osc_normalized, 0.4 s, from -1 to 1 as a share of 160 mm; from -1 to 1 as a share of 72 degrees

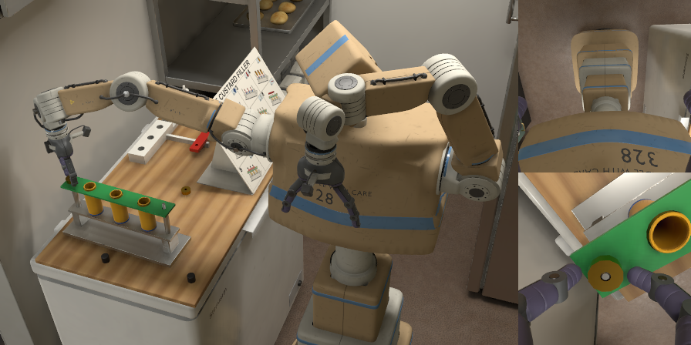R 101 -792 196, 0 0 -100, 62 78 0, 37, tips 0 -27 146, 0 27 146. L 284 -10 434, 0 0 -100, 0 -100 0, 126, tips 0 75 146, 0 -74 147. Base. Camera 1290 297 1390, -72 -31 -63, -36 93 -5

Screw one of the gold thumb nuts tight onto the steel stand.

[0.008, 0.000, -0.005, 0.000, 0.000, 0.000, 0.82, 0.000, 0.045, 0.000, 0.000, -0.042, 0.002, 0.000, 0.000, 0.000, 0.000, 0.000, 0.000, -1.00, 0.000, 0.000, 0.000, 0.000, 0.000, 0.000, 0.000, 0.000, 0.000]
